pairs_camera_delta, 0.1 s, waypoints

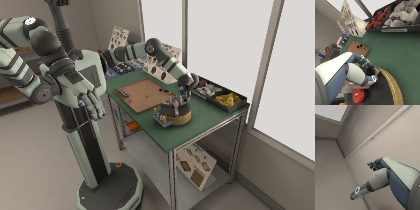R -192 10 571, 7 84 54, 81 27 -53, 81, tips 13 -10 103, 18 89 104, 3 89 105, -11 90 102. L 179 -39 1240, 7 84 54, 32 49 -81, 29, tips 13 -19 104, 20 -59 105, 5 -60 105, -9 -34 55. Base. Camera 762, -7 -84 -54

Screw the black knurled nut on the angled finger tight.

R: position x=+1 y=+0 z=+0 | L: position x=+0 y=-1 z=+0 rotation rx=-0.2 ry=+1.5 rz=+0.5 grip=-2 thumb thumb_x=+0 thumb_y=-2 thumb_z=+0 index index_x=+0 index_y=+1 index_z=+0 middle middle_x=+0 middle_y=+3 middle_z=+0 ring ring_x=+0 ring_y=+0 ring_z=-1 | base forward=+0 left=+0 turn_left=+0.0
